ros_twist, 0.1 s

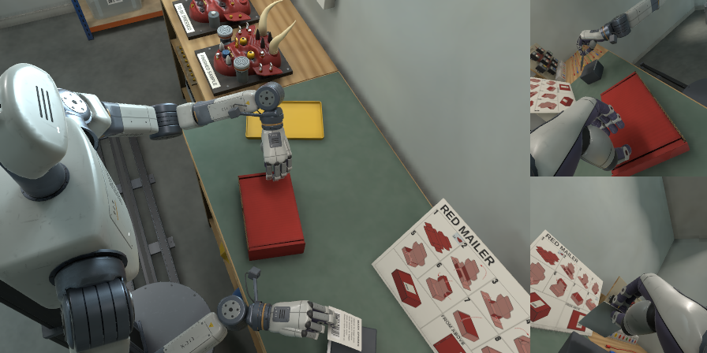R 486 -327 172, 76 -44 -48, 42 -24 88, 0, tips 15 44 123, 23 55 125, 6 56 124, -10 42 56, -22 42 51. L 521 130 141, -6 -1 -100, 17 99 -2, 27, tips 15 -26 124, 21 -68 125, 4 -68 125, -12 -69 122, -27 -71 109. Camera 254 -497 1181, 20 50 -84, 93 -37 0

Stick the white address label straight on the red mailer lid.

right_twist: {linear: {x: -0.036, y: 0.230, z: 0.010}, angular: {x: 0.00, y: 0.08, z: 0.27}}
right_gripper: {position: 0.000}
right_thumb: {thumb_x: 0.000, thumb_y: 0.000, thumb_z: 0.000}
right_index: {index_x: 0.000, index_y: 0.000, index_z: 0.000}
right_middle: {middle_x: 0.000, middle_y: 0.000, middle_z: 0.000}
right_ring: {ring_x: 0.000, ring_y: 0.000, ring_z: 0.000}
right_little: {little_x: 0.000, little_y: 0.000, little_z: 0.000}
left_twist: {linear: {x: 0.000, y: 0.000, z: 0.000}, angular: {x: 0.00, y: 0.00, z: 0.00}}
left_gripper: {position: 0.028}
left_thumb: {thumb_x: 0.000, thumb_y: 0.000, thumb_z: 0.000}
left_index: {index_x: 0.000, index_y: 0.000, index_z: 0.000}
left_middle: {middle_x: 0.000, middle_y: 0.000, middle_z: 0.000}
left_ring: {ring_x: 0.000, ring_y: 0.000, ring_z: 0.000}
left_little: {little_x: 0.000, little_y: 0.000, little_z: 0.000}
